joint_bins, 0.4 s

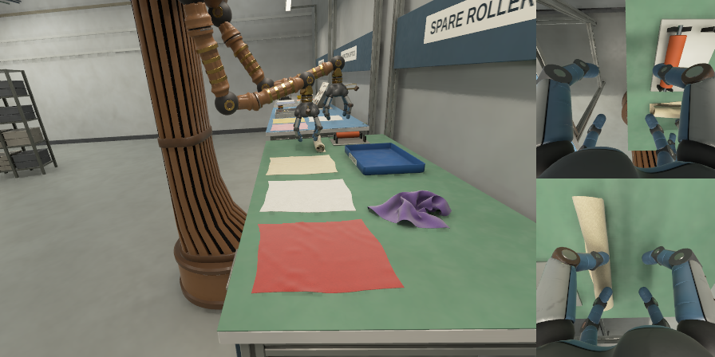R joints -71 11 47 98 -8 -105 -112, 524 23 876, 0 0 -100, -70 72 1, 86, tips 0 -53 179, 52 0 179, 0 53 179, -52 0 179. L joints 1 24 -2 85 1 -109 136, 711 240 948, 0 0 -100, 70 -71 0, 130, tips 0 75 179, 74 0 179, 0 -74 179, -74 0 179. Torso joints 544. Base. Camera 436 -1435 1186, -9 93 -34, 100 7 -7

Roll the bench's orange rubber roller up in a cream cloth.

128 128 127 126 127 130 127 112 128 128 128 128 128 128 128 128 128 128 128 128 128 128 128 128 128 128 128 170 128 128 128 128 128 128 128 128 128 128 128 128 128 128 128 128
